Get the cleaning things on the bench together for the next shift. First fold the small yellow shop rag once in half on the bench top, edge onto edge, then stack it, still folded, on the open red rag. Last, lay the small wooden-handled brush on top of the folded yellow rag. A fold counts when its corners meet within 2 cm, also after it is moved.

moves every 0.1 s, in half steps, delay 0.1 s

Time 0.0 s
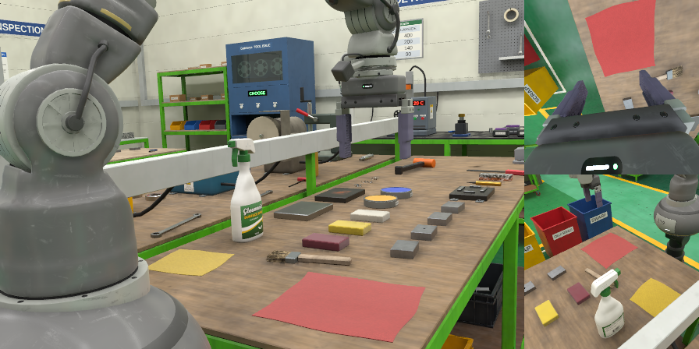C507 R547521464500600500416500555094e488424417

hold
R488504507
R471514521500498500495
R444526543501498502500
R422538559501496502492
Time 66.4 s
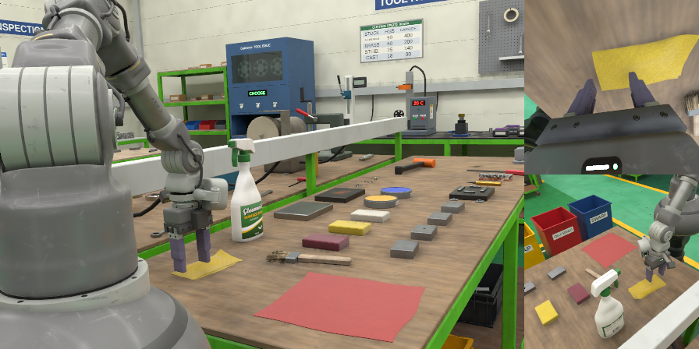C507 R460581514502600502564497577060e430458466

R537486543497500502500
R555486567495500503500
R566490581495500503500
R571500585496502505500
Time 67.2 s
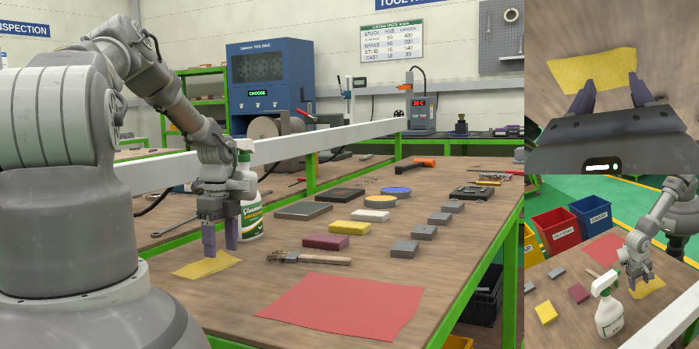C507 R476580533498600497564503577060e444475474

hold
hold
hold
R500500500
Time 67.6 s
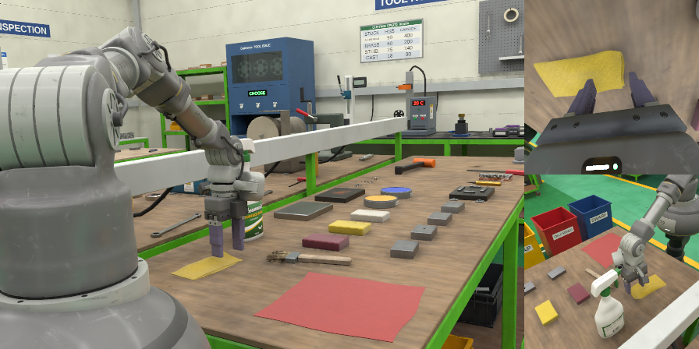C507 R478581535498600498564503577060e445477474

R501506502500502500500
R503516505
R504522507
R504524507
R503520505
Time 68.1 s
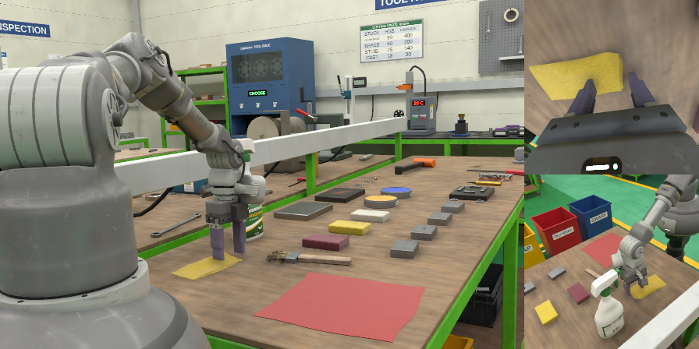C507 R478584536498600498564503576060e446480475

R501516502
R500512500
R499510498
hold
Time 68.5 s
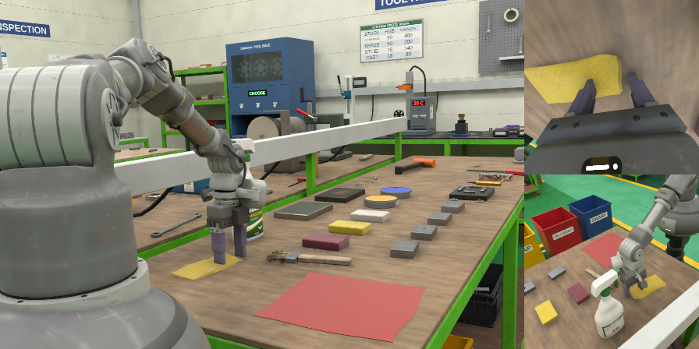C507 R479586537498600497564503576060e447481475

R500508500
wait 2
R500508500500500500491
R499506498
R499506498500500500481
R498506497
R498506497499500503490
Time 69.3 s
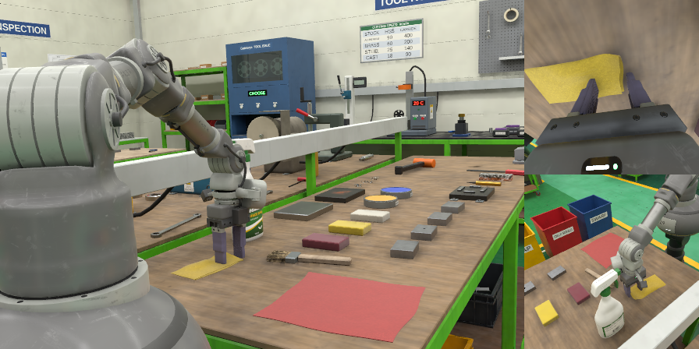C507 R479586537498600497564504576042e447481475

R498506497498500504490
R499506498496500505490
R499506498493500504490
R497508499493500504490
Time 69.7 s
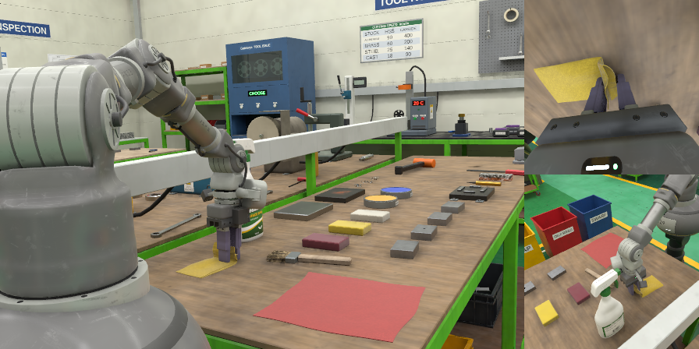C507 R478586536496600495564506576021e448482475

R498508497496500505490
R498506497498500504493
R498506497499500503494
hold
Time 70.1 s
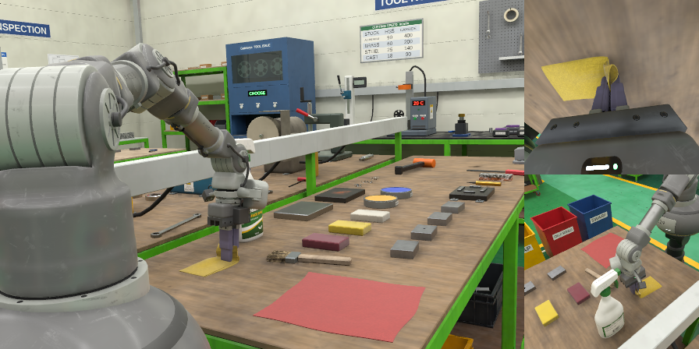C507 R478586536494600493564510576007e449483476

hold
R496506498
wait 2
R501480497502502499500
R501460494504506495500
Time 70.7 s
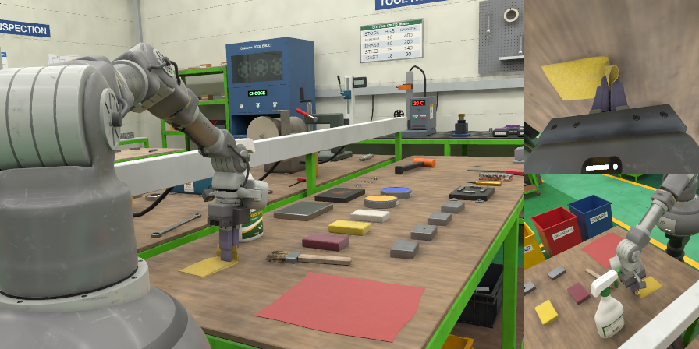C507 R478585536494600493564510576007e449483475

R506442491507514493500
R511438488508522490500
R518452484508532490500
R522468482506538491500
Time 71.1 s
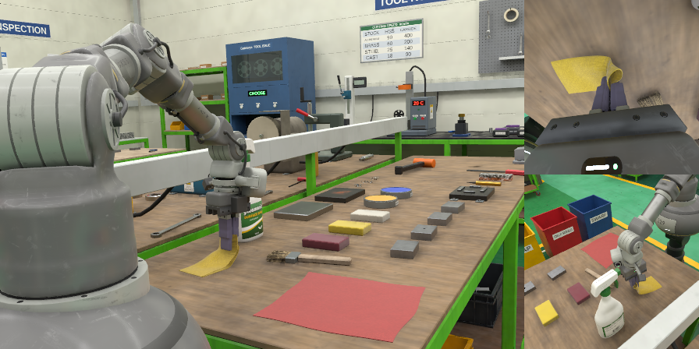C507 R479577534498600497572504569007e445473473

R524484478504542495500
R525492477502542496500
R524496475502546499500
R525498472500546500500
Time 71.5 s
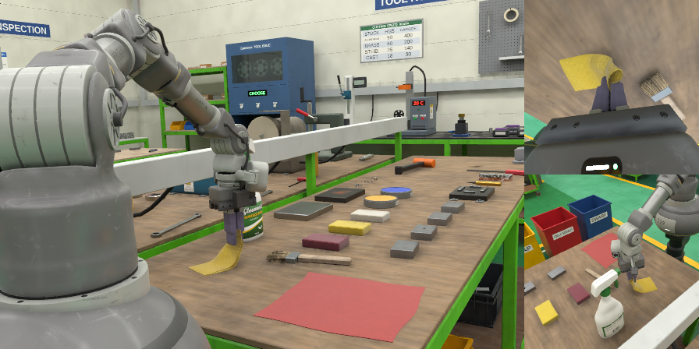C507 R483575531500600500586500550007e444469472

R525498472500548500500
R528500473499546498500
R527500471499546498500
R527500468500548500500
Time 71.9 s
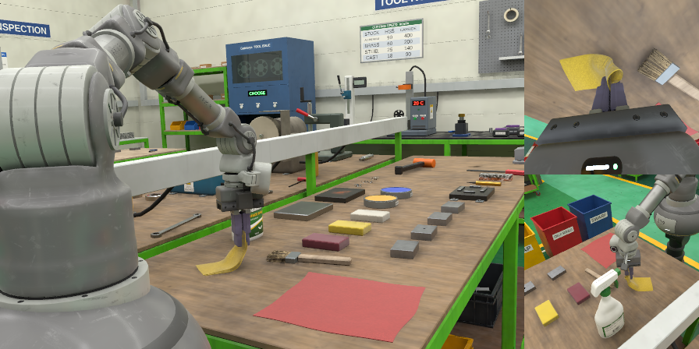C507 R487575526500600500597500526007e444468472

R530498465500550500500
R530500465498550501500
R530498462498550501500
R532500461498550501500
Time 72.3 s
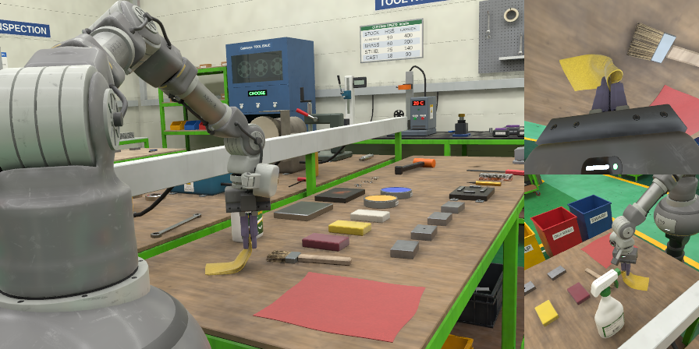C507 R492575521500600500600500499007e445467471

R536498456500550500500
R537500453500550500500
R541498448500550500500e505492497
R545500443500550500500
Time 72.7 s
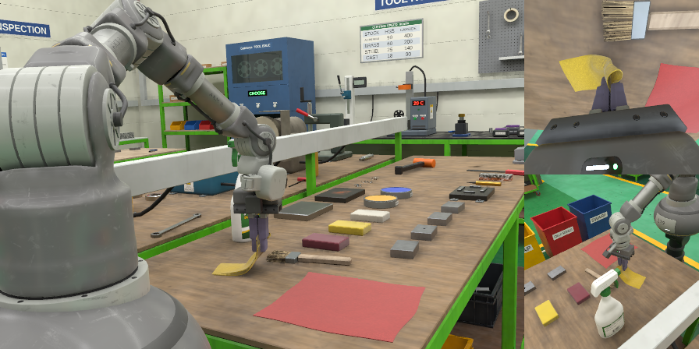C507 R498574513499600500596501471007e446465470

R549500436499550498500
R552500429499550498500
R557498421500546500500
R560498419501542502500
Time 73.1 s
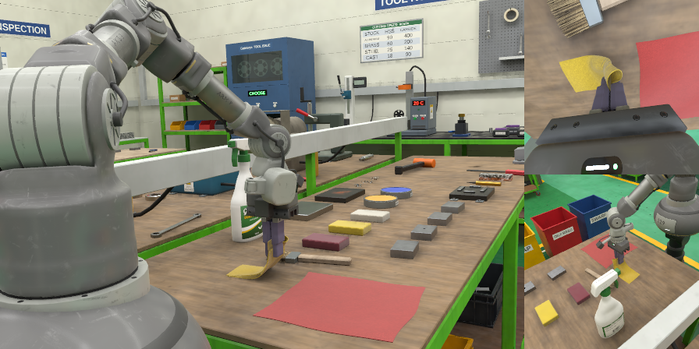C507 R506575503500600500584500446007e449463470

R561498416503536505500
R559500418507532507500
R556500417512526511500
R557498419516524514500
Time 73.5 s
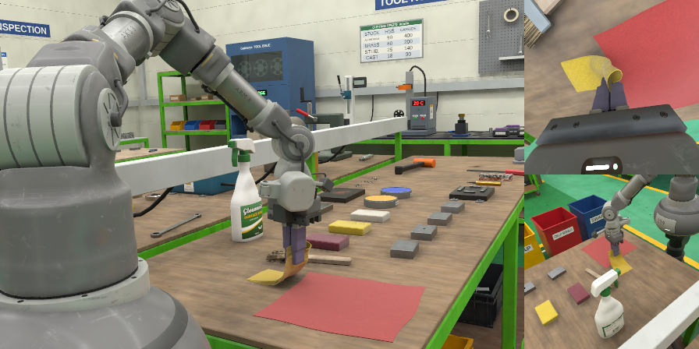C507 R516575489497600504572505431007e459459467

R557498419517520515500
R556498420521516518500e600480460
R554500421522514519500
R556500420522512519500
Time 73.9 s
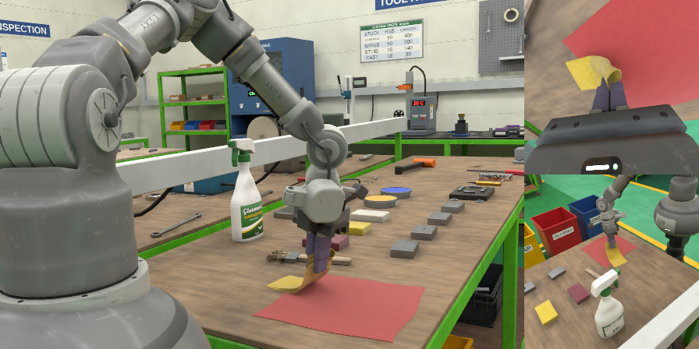C507 R525575476488598516564520425007e474455461

R556500420522510519500
R554500421523508521500
R546510431526506522500
R537522443526504522500
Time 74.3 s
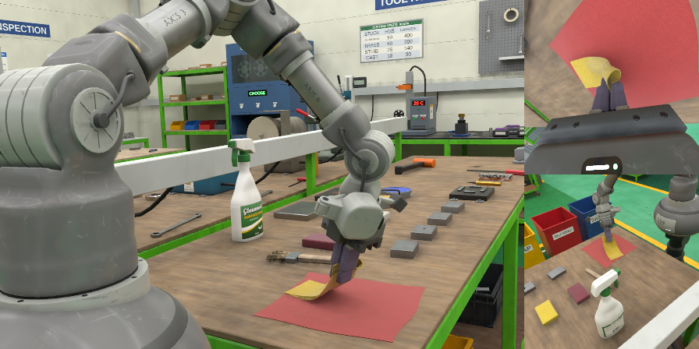C507 R533575464478593529557536426007e492455452

R524532463525504520500
R512532481520502516500
R503522493513502509500
R499512498
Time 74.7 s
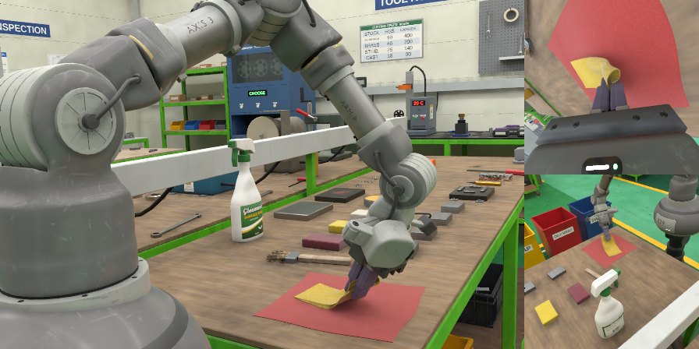C507 R536580459470587540551550430007e504462446

hold
hold
hold
hold
R500500500495500496500
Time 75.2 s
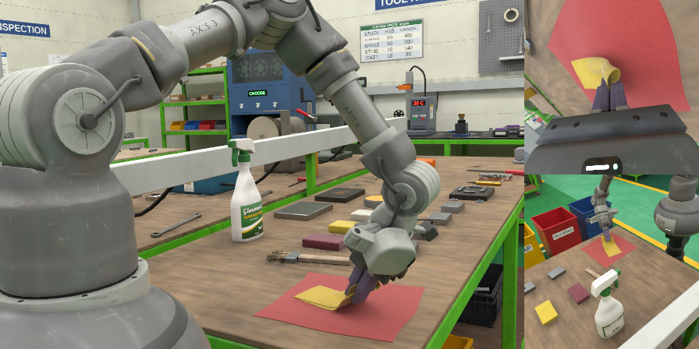C507 R536580459470586541551550430007e504462446

R500500500487498491500
R500498500478498483500
R500498500470500479500
R501496497465500475500
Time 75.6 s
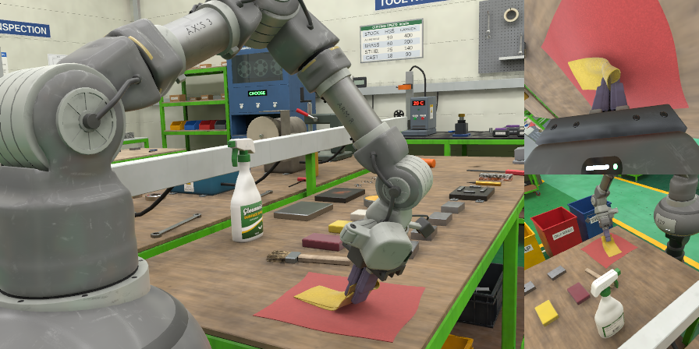C507 R537580459476592532555540426007e499460449

R501496497464500473500e418494554
R501496497464500473500
R502496499468500475500
R502496499473500479500
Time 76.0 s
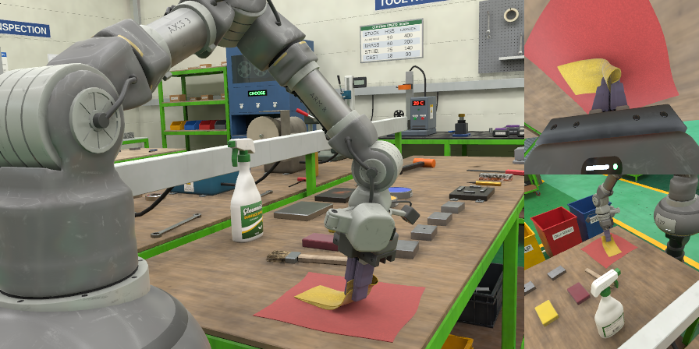C507 R536580459490599513559517421007e486459458

R503496498480500484540
R502496499487500491540
R500498500495500496540
R500498500497500499540
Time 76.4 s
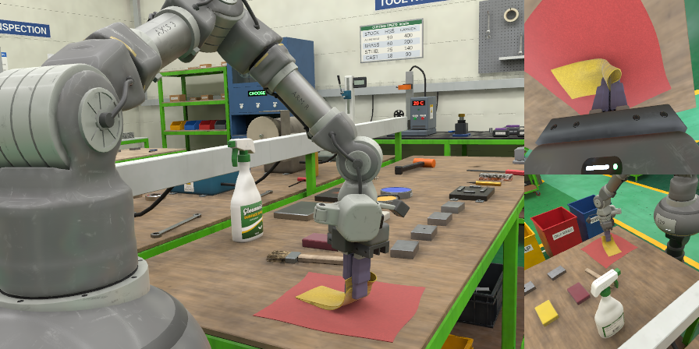C507 R537579459496600504559506420007e480460461

R500500500500500500540
R500500500500500500530
hold
hold
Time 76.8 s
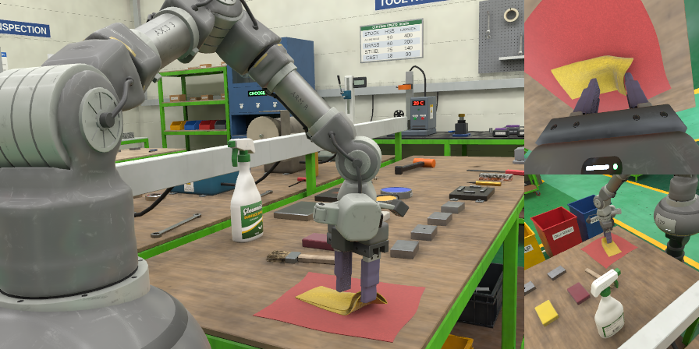C507 R537580459496600504559506420050e480460461

hold
hold
R501494497
R503474493
R506452491500496500500
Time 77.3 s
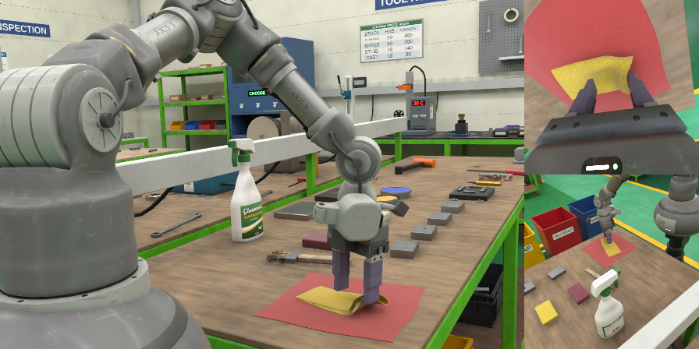C507 R537579459496600504559506420058e480460461

R504436500500486500500
R501434513500472500497
R498448527499460498500
R494468539499454498500
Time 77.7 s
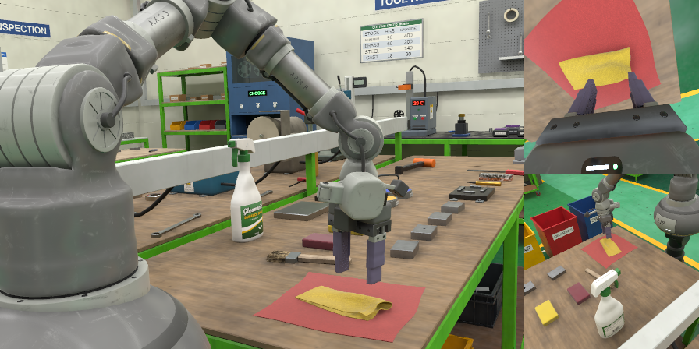C507 R538570459496600504566505425058e478455459

R490486544499450498500
R490494547500450500497
R488496548500450500500
R490496547500450500500
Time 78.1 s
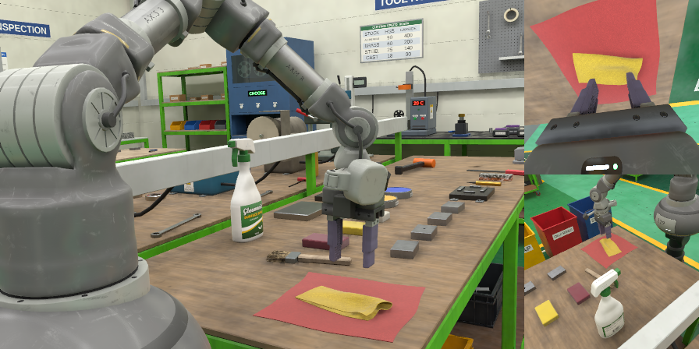C507 R536567467496600502586505449052e475453459

R488496548499450498500
R488496548501450497496
R490494547501450497500e486506509
R490496547502450499500
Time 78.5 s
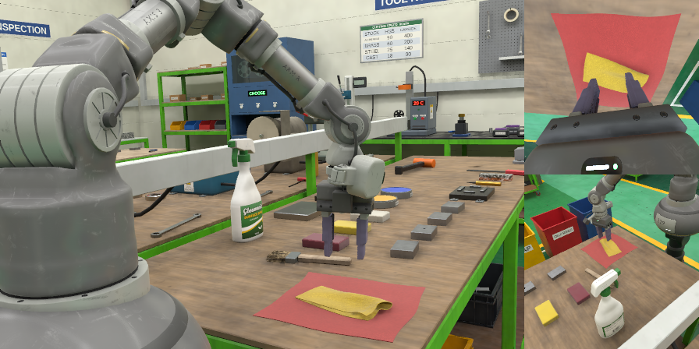C507 R534566475496600501597504475048e473453460

R489496550500450500500
R489498550500450500497
R489496550500450500500
R490498551502450499500
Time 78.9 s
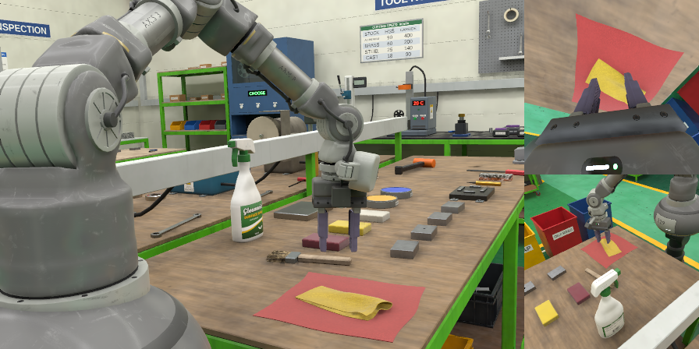C507 R533566483496600499600504503045e472455461

R489498554502450499500
R488500555501450497500
R487498558501450497500
R486500561501450497497
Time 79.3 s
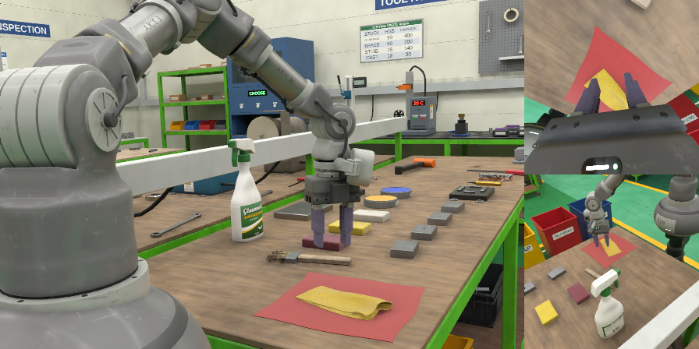C507 R531566492497600499595503531045e471457463

R486502563502450499500
R486504568502450499500
R486504571502450499500
R484504576502450499500
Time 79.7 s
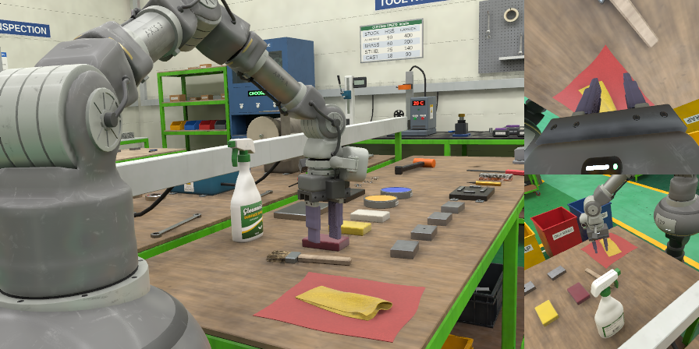C507 R529566502498600498583502556042e471460465

R484508579502450499500
R483508582502450499500
R483510582502450499500
R485514581503450498500
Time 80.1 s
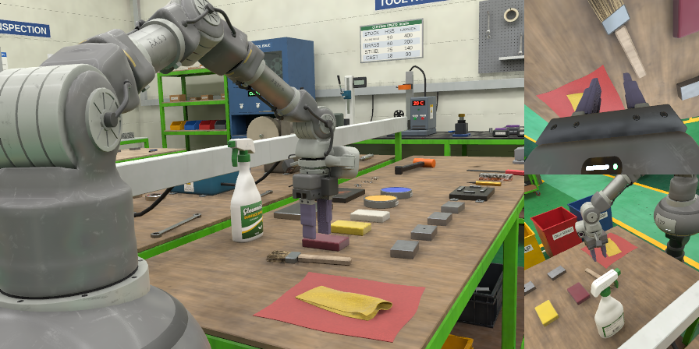C507 R526567515499600498564502577042e472467467

R486532575503454498500
R489550564503462498500
R493560545503474501500
R496556524
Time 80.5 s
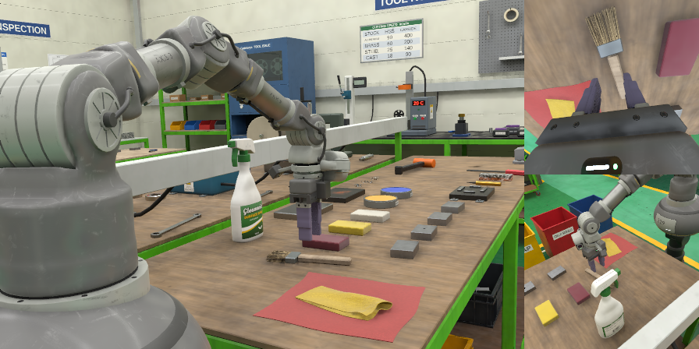C507 R524574526501600499544501590042e474477470

R498538508
hold
R500506500
hold
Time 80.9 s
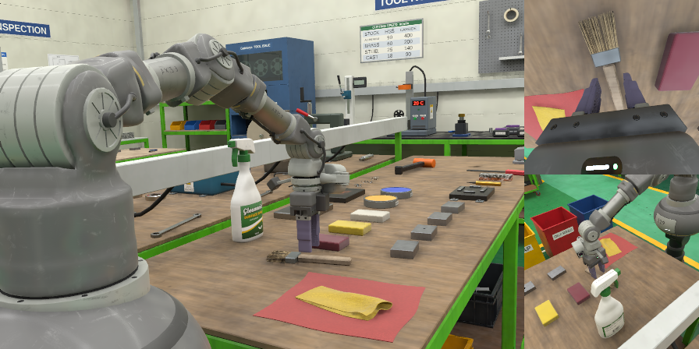C507 R524579527500600500542500591042e475481470

hold
hold
R499514498
R499530498
R497540499
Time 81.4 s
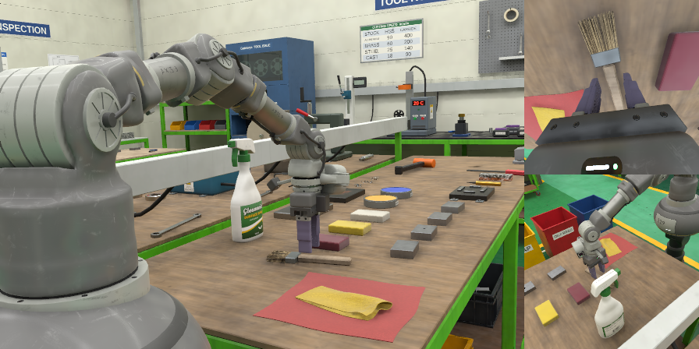C507 R524579527500600500542500591042e475481470

R500538500
R500524500
hold
hold
